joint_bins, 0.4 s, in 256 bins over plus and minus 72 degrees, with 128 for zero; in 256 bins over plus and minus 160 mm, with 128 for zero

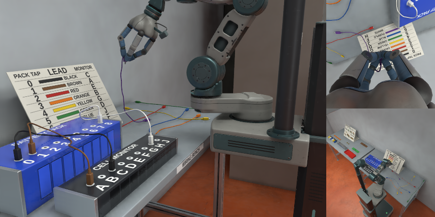R joints -26 25 -39 126 -17 61 -10, 484 142 308, 50 16 -85, 73 45 51, 4, tips 0 -6 158, 10 0 159, 0 17 155, -17 0 156. Torso joints 593. Base. Camera -119 1043 360, 45 -87 -23, -89 -46 -1

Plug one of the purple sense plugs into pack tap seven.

82 132 146 134 175 102 111 0 128 128 128 128 128 128 128 128 128 128 128 128 128 128 128 128
